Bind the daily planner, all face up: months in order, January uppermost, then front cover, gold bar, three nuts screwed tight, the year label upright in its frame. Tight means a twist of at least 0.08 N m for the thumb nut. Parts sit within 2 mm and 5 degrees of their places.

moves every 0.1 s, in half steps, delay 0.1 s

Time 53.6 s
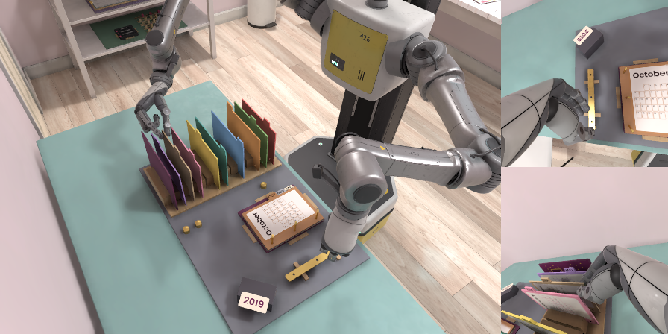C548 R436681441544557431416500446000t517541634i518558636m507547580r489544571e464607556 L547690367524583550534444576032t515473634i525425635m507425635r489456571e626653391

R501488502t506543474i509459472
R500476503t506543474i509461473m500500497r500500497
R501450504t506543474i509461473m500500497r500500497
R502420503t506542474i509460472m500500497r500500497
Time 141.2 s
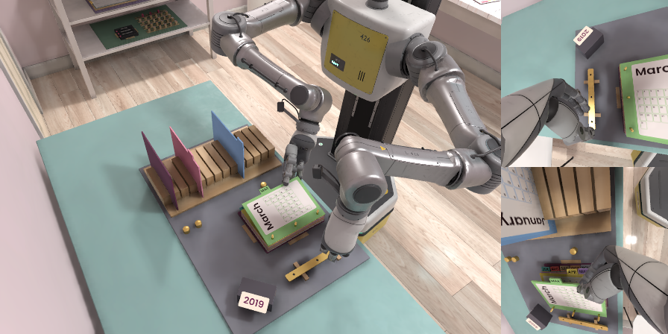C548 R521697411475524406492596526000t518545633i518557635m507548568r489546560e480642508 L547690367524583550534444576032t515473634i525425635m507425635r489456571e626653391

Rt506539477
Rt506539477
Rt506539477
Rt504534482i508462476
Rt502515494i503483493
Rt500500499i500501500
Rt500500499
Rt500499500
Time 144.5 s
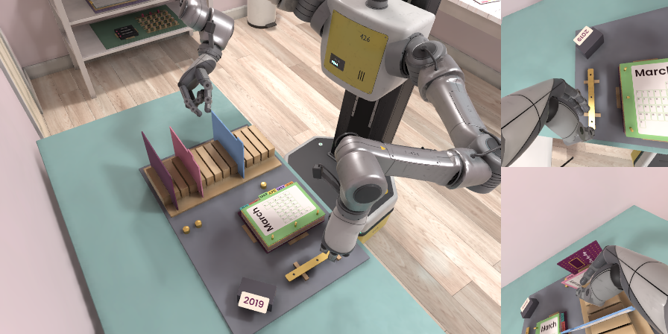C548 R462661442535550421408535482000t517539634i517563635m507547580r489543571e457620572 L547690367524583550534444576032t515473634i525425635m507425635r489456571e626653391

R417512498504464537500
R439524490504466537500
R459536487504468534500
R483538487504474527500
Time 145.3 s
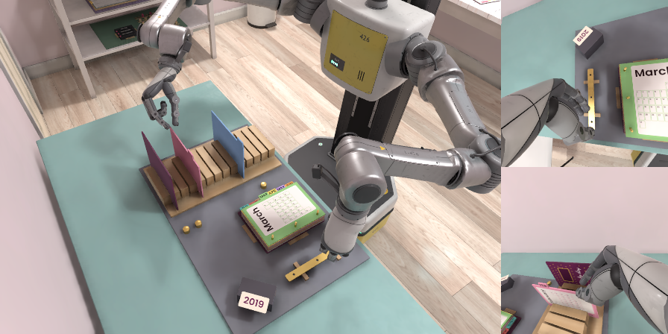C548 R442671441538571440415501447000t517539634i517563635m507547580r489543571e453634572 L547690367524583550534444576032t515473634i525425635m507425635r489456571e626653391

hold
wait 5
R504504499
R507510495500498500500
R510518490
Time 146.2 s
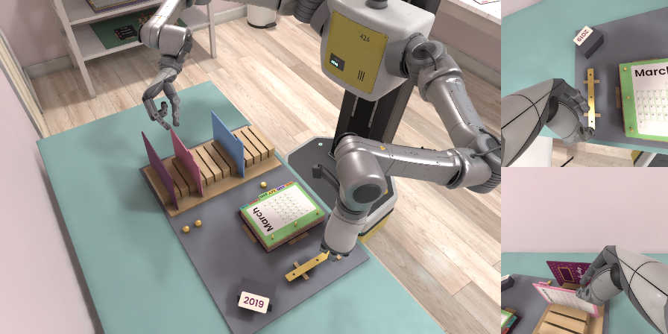C548 R443672441538571440415500447000t517539634i517563635m507547580r489543571e453634572 L547690367524583550534444576032t515473634i525425635m507425635r489456571e626653391

R512522486498498501500
R512522486498498501500
R512518489
R508512494
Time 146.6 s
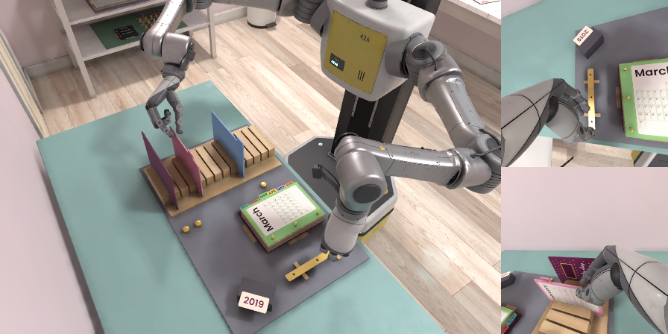C548 R445677438538571440416500446000t517539634i517563635m507547580r489543571e453637569 L547690367524583550534444576032t515473634i525425635m507425635r489456571e626653391

R505508497
hold
hold
hold
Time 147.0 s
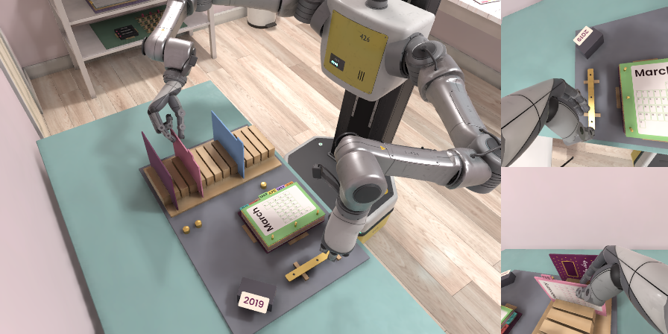C548 R446679436538571440416500446000t517539634i517563635m507547580r489543571e453637567 L547690367524583550534444576032t515473634i525425635m507425635r489456571e626653391

Rt500503500i500497500
Rt501504500i501495500
Rt501504500
Rt501504500i501495500
Rt501506498i501493498
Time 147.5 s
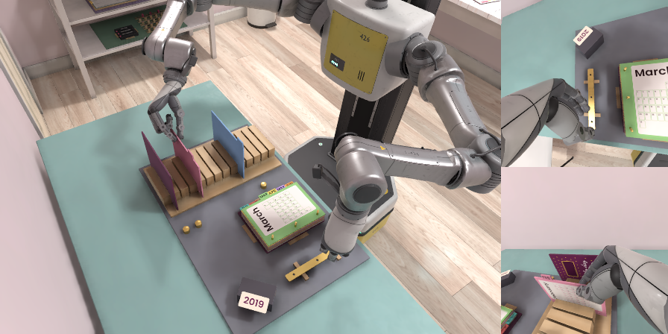C548 R446679436538571440416500446000t517542634i518559636m507547580r489543571e453637567 L547690367524583550534444576032t515473634i525425635m507425635r489456571e626653391

Rt502523490i504476488m500500497r500501497
R502494503t505538478i508462475r500500497
R502484503t506542474i509459471m500500496r500500497
R501462502t506542475i509459472m500500497r500500497e503486493
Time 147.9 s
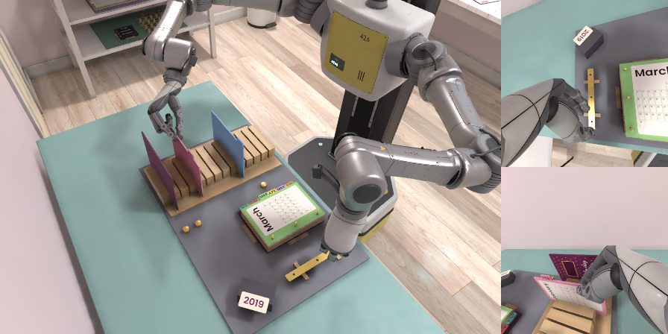C548 R446679436538571440416500446000t517544634i518556635m507547578r489544569e453637567 L547690367524583550534444576032t515473634i525425635m507425635r489456571e626653391

R501436502t505541475m500500497r500500497e505474497
R502408503t505540475m500500497r500500497e507466495
R502382503t505540475m500500497r500501497e509460496
R504374502500500497500t505540476m500500497r500501497e512456489
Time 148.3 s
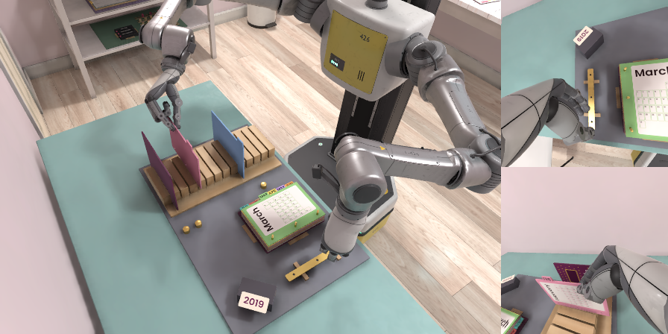C548 R446666436538571440416500446000t518545633i518557635m507547574r489544565e454631568 L547690367524583550534444576032t515473634i525425635m507425635r489456571e626653391

R508380501499504496500t505539476i510458471m500500497r500501497
R521406495496510488500t505539476m500500497
R537444490495518476500t505539476m500501497r500501498
R552476487495526469500t505539476
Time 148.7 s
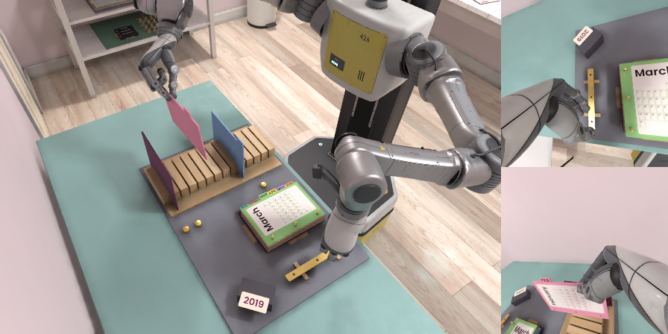C548 R448642436539568438414503449000t518546633i518557635m507547570r489545562e457621566 L547690367524583550534444576032t515473634i525425635m507425635r489456571e626653391

R561494486494532465500t505539476m500501498r500502499
R564502484493534463500t505539477
R566506482492534461500t505539477
R569508483492534461500t505539477
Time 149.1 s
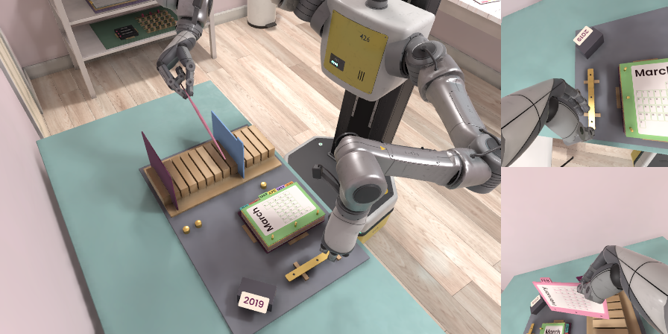C548 R460639432540555427408524468000t518546633i518557635m507548568r489547560e460613564 L547690367524583550534444576032t515473634i525425635m507425635r489456571e626653391

R572512483494534460500t505539477
R575516481494534460500t505539477
R578520479495534462500t505539477e524476448
R580522477493534463500t505539477e527478441
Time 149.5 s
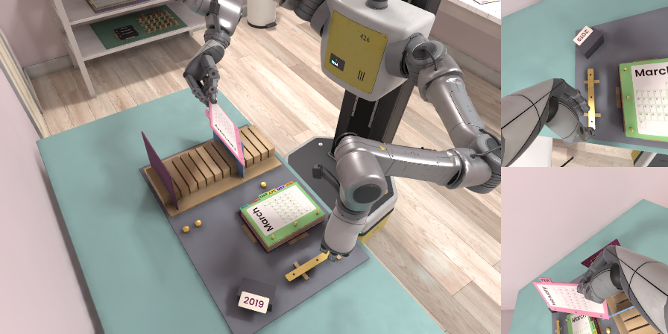C548 R475642427534540415414549488000t518546633i518557635m507548568r489547560e464608557 L547690367524583550534444576032t515473634i525425635m507425635r489456571e626653391

R581522479492534461500t505539477e527484439
R579530480494534460500t505539477
R576540480494534460500t505539477
R575554478494534460500t505539477
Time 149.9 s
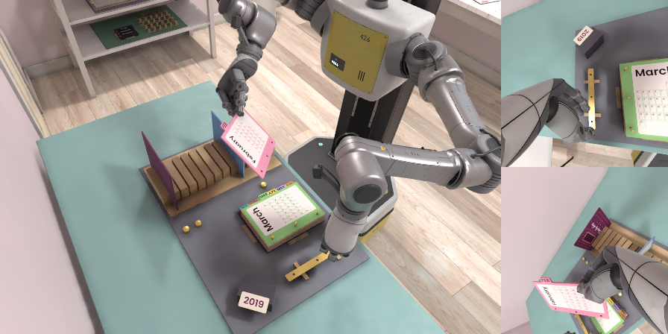C548 R491647421521527406430571505000t518546633i518557635m507548568r489547560e469603545 L547690367524583550534444576032t515473634i525425635m507425635r489456571e626653391

R574568479494534460500t504539477
R572576480492534461500t504539477i510457470
R570578482492534461500t504539477
R563580485493532463500t504539477e527548427
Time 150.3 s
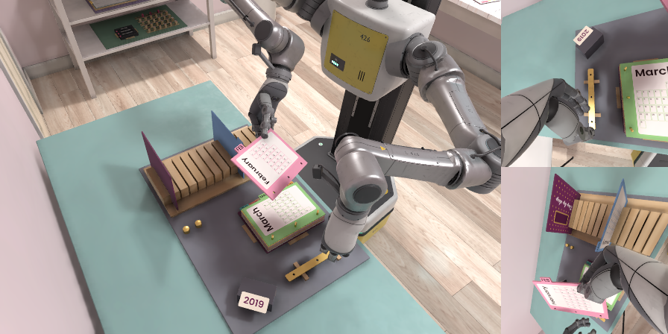C548 R506661415503518402456588515000t518546633i518557635m507548568r489547560e475608529 L547690367524583550534444576032t515473634i525425635m507425635r489456571e626653391

R552584487494530465500t504539477e524556434
R542586490494528467500t504539477e517564444
R534588493493526470500t504539477e512570452
R525574497495520476500t504539477e509562464
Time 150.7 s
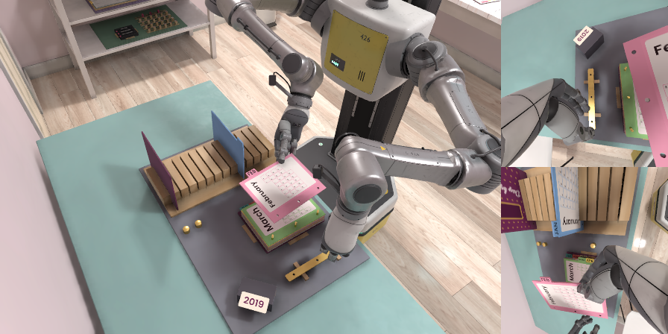C548 R517679412485515402484597518000t518546633i518557635m507548567r489547560e480619515 L547690367524583550534444576032t515473634i525425635m507425635r489456571e626653391

R516550498497514482500t504539477e507548475
R508526501499508491500t504539477e503528488
R502510503t504538477e501514494
Rt504538477e499508498
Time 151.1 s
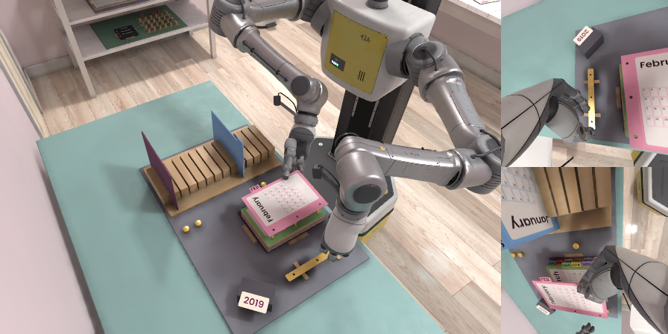C548 R520691411476515404499599516000t518546633i518557635m507548567r489547560e481629510 L547690367524583550534444576032t515473634i525425635m507425635r489456571e626653391

R502498503499500498500t504538477
Rt504538477
R500496503t504538477
Rt504538477
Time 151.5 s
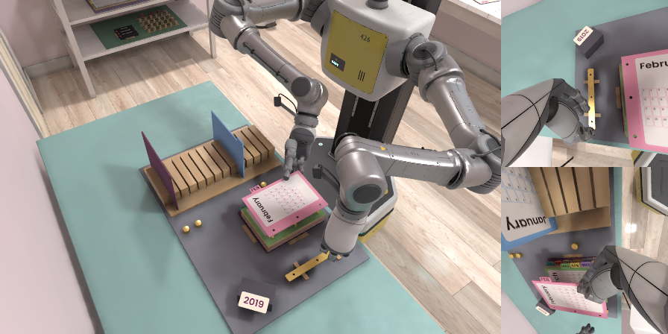C548 R521691411475515404499599516000t518546633i518557635m507548567r489547560e481629510 L547690367524583550534444576032t515473634i525425635m507425635r489456571e626653391

Rt504538477
Rt504538477
Rt504538477
Rt504538477
R500498503t504538477
Rt504538477
Rt503538477
Rt503538477i510457469
Rt503538477
Rt503538477
R500502503t503538478
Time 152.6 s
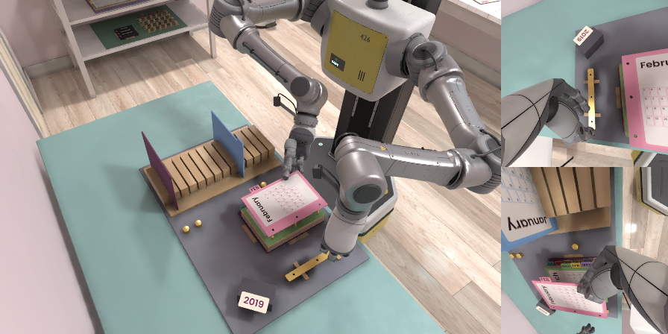C548 R520691411476515404499599516000t518546633i518557635m507548567r489547560e481629510 L547690367524583550534444576032t515473634i525425635m507425635r489456571e626653391

R500506503501500502500t503538478
R502510503502500503500t503538478
R502510503501500504500t503538478
R502510503t503538478
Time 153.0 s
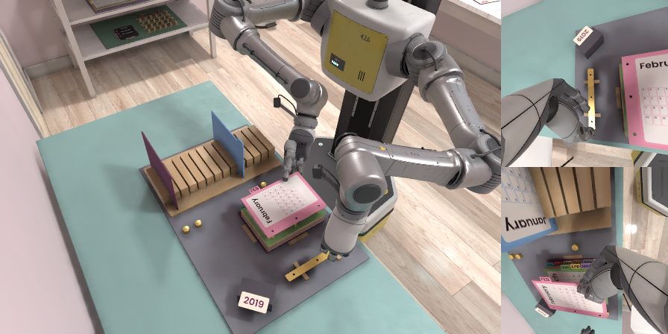C548 R520693411475516404498599517000t518546633i518558635m507548567r489547560e481630509 L547690367524583550534444576032t515473634i525425635m507425635r489456571e626653391

R500508503501500502500t503538478
R500506503t503538478
R500504503t503538478i510456469
R502504503t503538478
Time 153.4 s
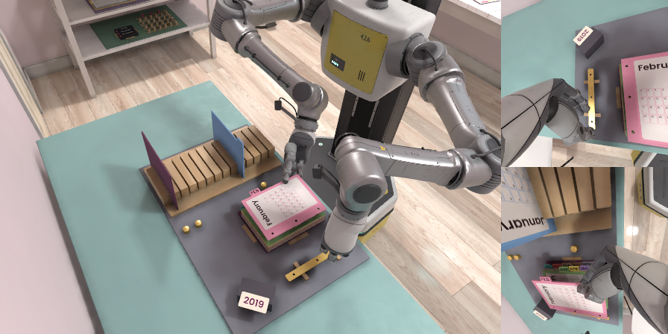C548 R520695411475516405497598518000t518546633i518558635m507548567r489547560e482631508 L547690367524583550534444576032t515473634i525425635m507425635r489456571e626653391

R502504503t503538478
R500502503t503538478
R498502501t503538478
R498500501501500502500t503537478
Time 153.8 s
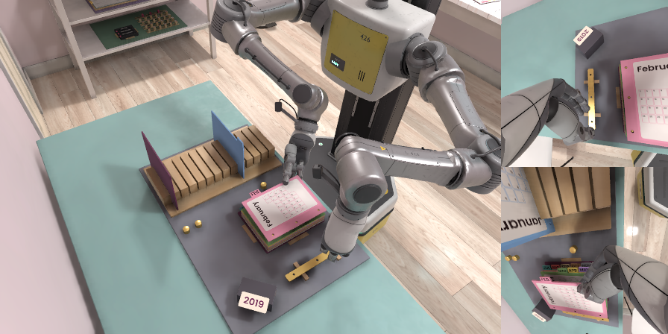C548 R521696411475516405497598518000t518546633i518558635m507548567r489547560e482632508 L547690367524583550534444576032t515473634i525425635m507425635r489456571e626653391

R502500503502500503500t503537478
R502498503505500504500t503537478
R501496502508500504500t503537478
R503494500509500506500t503537478
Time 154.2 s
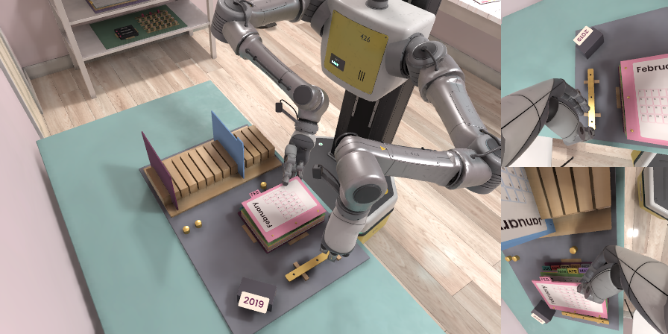C548 R521697411475518405495598520000t518546633i518558635m507548567r489547560e483632507 L547690367524583550534444576032t515473634i525425635m507425635r489456571e626653391

R503494500510500507500t502537478e518486487
R501496502509500506500t502537478
R500496500506500505500t502537478
R501496502505500504500t502537478
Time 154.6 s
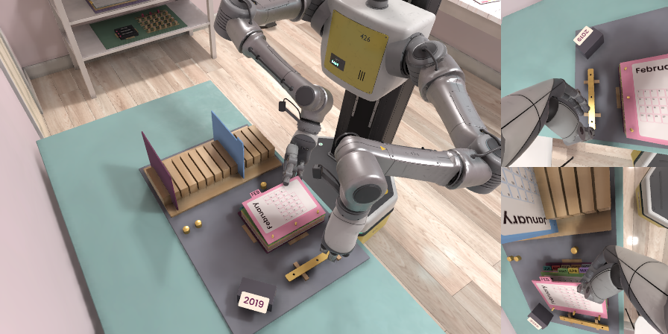C548 R521696410474524406491596527000t518546633i518558635m507548567r489547560e486629505 L547690367524583550534444576032t515473634i525425635m507425635r489456571e626653391

Rt502537478
Rt502537479
Rt502537479
Rt502537478
Rt502537478
Rt501529485i507465479
Rt500510496i502487495
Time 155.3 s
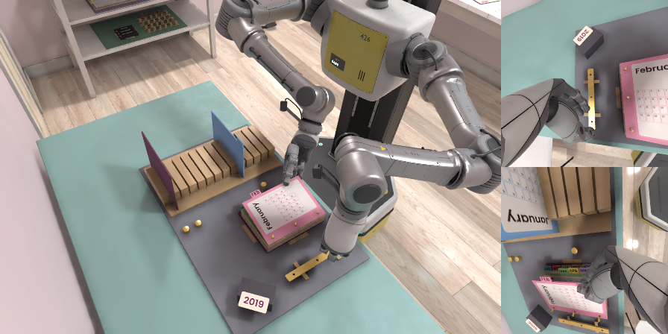C548 R521696410474526407489595529000t518546633i518558635m507548567r489547560e487628505 L547690367524583550534444576032t515473634i525425635m507425635r489456571e626653391

Rt500499500i500501500
hold
Ri500501500
Rt500500499
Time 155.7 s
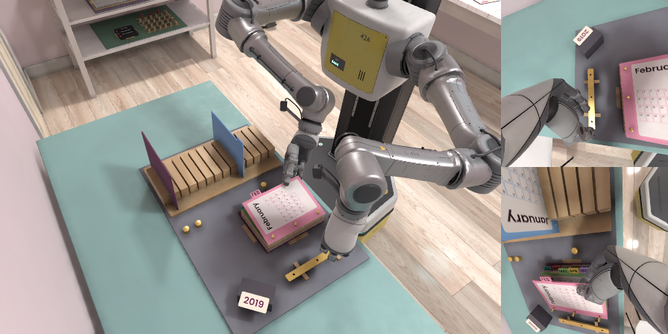C548 R521696410474526407489595529000t517543633i518560636m507548567r489547560e487628505 L547690367524583550534444576032t515473634i525425635m507425635r489456571e626653391

Rt500499499i500501499
Rt500498499
Rt500499500i500501499
R500500507t499495502i499502500m499499512r500496511
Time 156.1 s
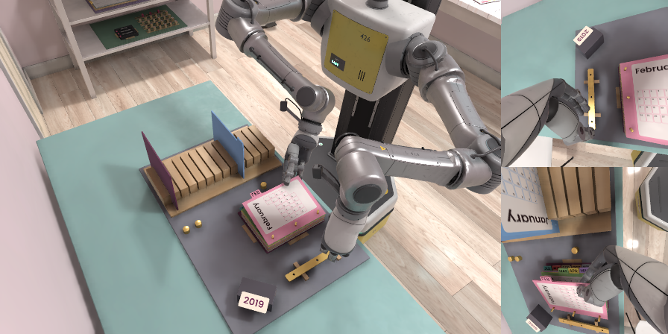C548 R521696410474526407489595529000t517542632i518561635m507548567r489547560e487628505 L547690367524583550534444576032t515473634i525425635m507425635r489456571e626653391

R502500513t500504499i501493498m499499511r500497510
R505498524t501516494i503481493m500500506r500499505
R507490534500498503500t503527488i505473487m500500497r500500497
R510466542500492507500t502522491i504479490r500500497
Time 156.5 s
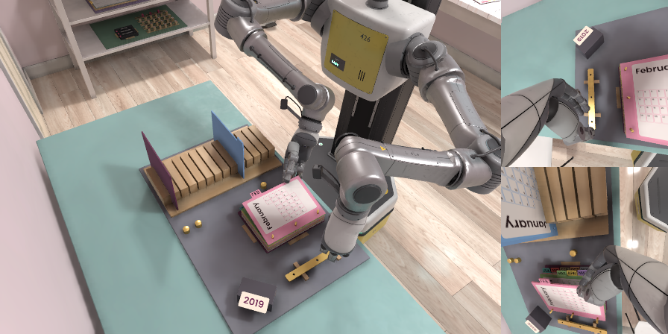C548 R521696413474526407489595529000t518543632i518556633m507547577r489544569e486628506 L547690367524583550534444576032t515473634i525425635m507425635r489456571e626653391

R511436546502486513500t501515494i503486494m500500497r500500497
R508406546505478521500t498493503i498509503m500500502r500500505
R503390542507472527500e498412548
R487396541507470530500e493416559
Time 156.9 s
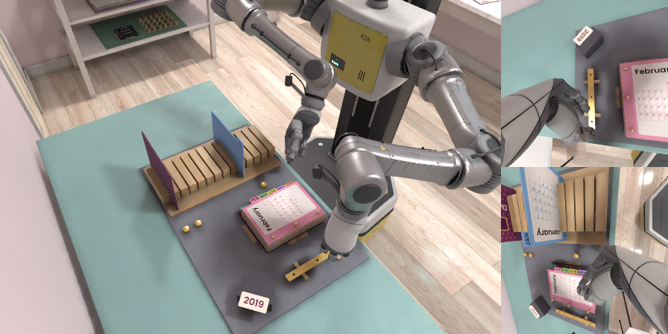C548 R524682422483525405474592529000t517542633i518558634m507547575r489544569e484617512 L547690367524583550534444576032t515473634i525425635m507425635r489456571e626653391

R469410539506468533500m500500502
R449428539507466534500t500499500m500500502
R438442537507464534500m500500502
R431452537506464535500m500500502
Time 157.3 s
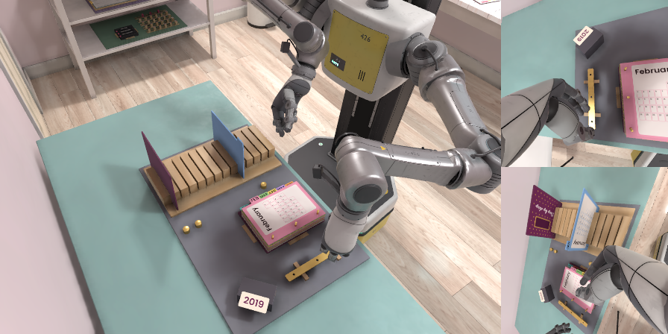C548 R517664430500528404447581524000t517539635i517562635m507547578r489544571e480602527 L547690367524583550534444576032t515473634i525425635m507425635r489456571e626653391

R430462540506464535500m500500502
R428476547508464536500
R425490553508464536500e466500598
R423500557506464535500e469506601
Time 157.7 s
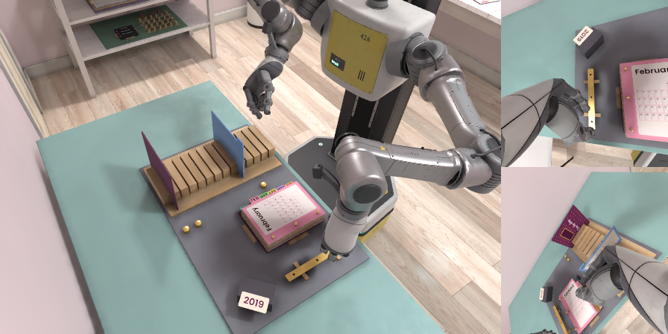C548 R502658439518536408423563510000t517538635i517563635m507547580r489544571e472598547 L547690367524583550534444576032t515473634i525425635m507425635r489456571e626653391

R423504557506464535500e470512600
R423506557507466534500e476514598
R425506556507466534500
R430506550507464534500
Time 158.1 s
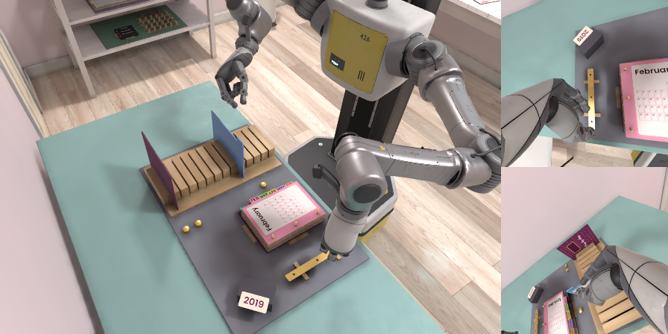C548 R486660451530546417409541490000t517538634i517563635m507547580r489544571e466600569 L547690367524583550534444576032t515473634i525425635m507425635r489456571e626653391

R436506541507464534500
R445510527507464537500
R456514514506464535500
R468526503506466533500
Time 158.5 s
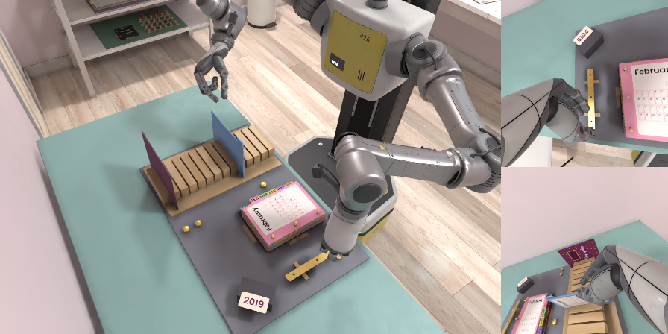C548 R474663459537559429407518467000t517538634i517563635m507547580r489544571e464603584 L547690367524583550534444576032t515473634i525425635m507425635r489456571e626653391

R482536498507468530500e493508487
R495536496505476524500
R502526496502486516500
R504516499500494507500
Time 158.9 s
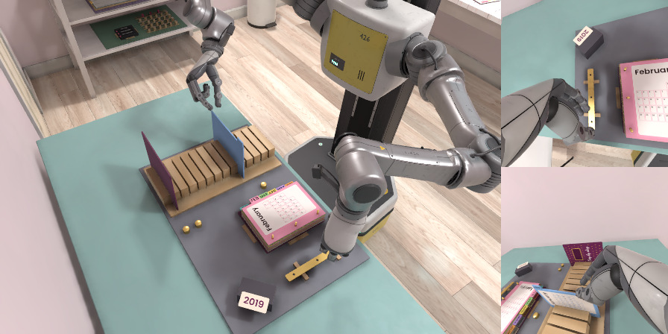C548 R470670459538570439414502449000t517538634i517563635m507547580r489544571e463605584 L547690367524583550534444576032t515473634i525425635m507425635r489456571e626653391

R503504500501498502500
hold
hold
hold
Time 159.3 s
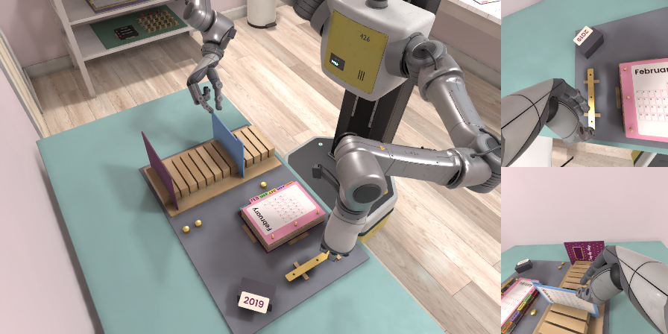C548 R470671458538571440415501447000t517538634i517563635m507547580r489544571e463606582 L547690367524583550534444576032t515473634i525425635m507425635r489456571e626653391

R503504500
R505510497498498501500
R509518491
R512522486498498501500
R512522486
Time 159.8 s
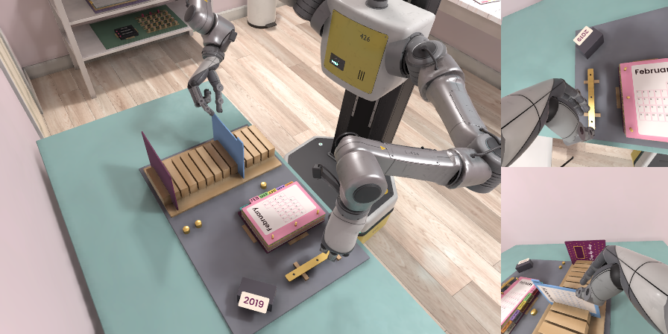C548 R471674457538571440416500446000t517538634i517563635m507547580r489544571e462607581 L547690367524583550534444576032t515473634i525425635m507425635r489456571e626653391

R510518490
R508514494
R505508497
hold
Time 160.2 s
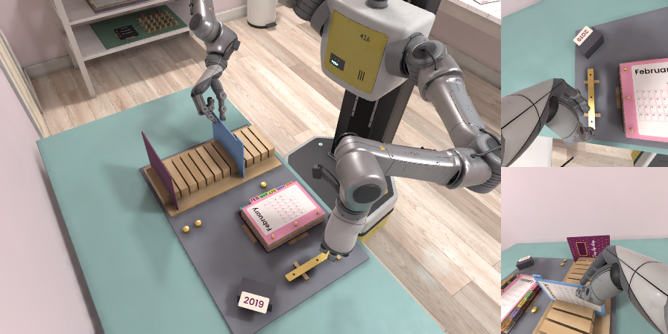C548 R473678454538570440416500446000t517538634i517563635m507547580r489544571e460610577 L547690367524583550534444576032t515473634i525425635m507425635r489456571e626653391

hold
hold
Rt501504500i501497500
Rt501505500i501495500
Rt501505500
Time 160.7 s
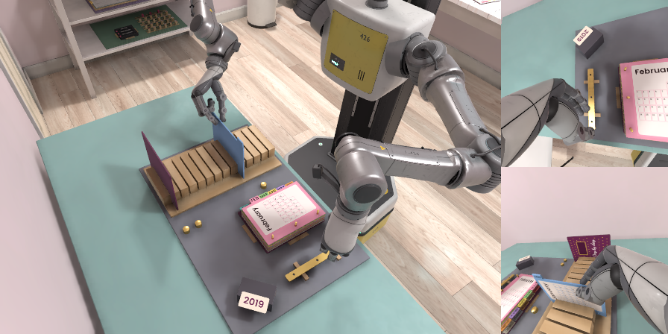C548 R473679454538570440416500446000t517540635i518561636m507547580r489544571e460611576 L547690367524583550534444576032t515473634i525425635m507425635r489456571e626653391

Rt501505500i500495500
Rt501509497i501491497
Rt503525488i505474487m500500497r500500497
R501494502t506540477i509462475
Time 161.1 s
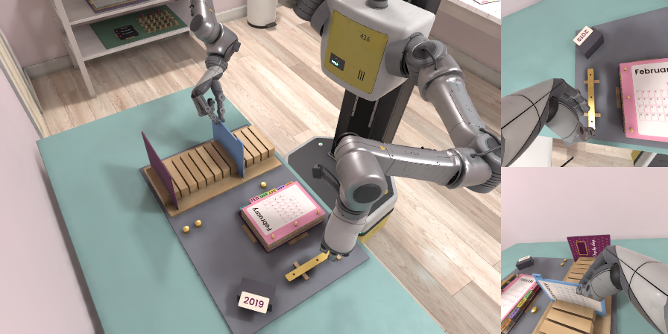C548 R473678454538570440416500446000t517543635i518558636m507547580r489544571e460611576 L547690367524583550534444576032t515473634i525425635m507425635r489456571e626653391

R501484502t506543473i509459471m500500496r500500497
R502464503t506543474m500500497r500500497
R502438503t506542474m500500497r500500497e520460508
R502408503500498500500t505541475m500500497r500500497
